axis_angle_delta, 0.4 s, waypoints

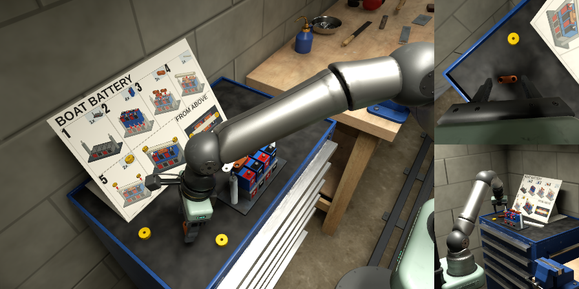R 561 419 1006, 17 24 -95, 82 -58 0, 64. Camera 269 608 1603, 47 -51 -72, -78 -63 -7

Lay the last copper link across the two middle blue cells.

position: -0.1 -0.2 -3.0; rotation: 0.18 -0.22 0.96 0.2
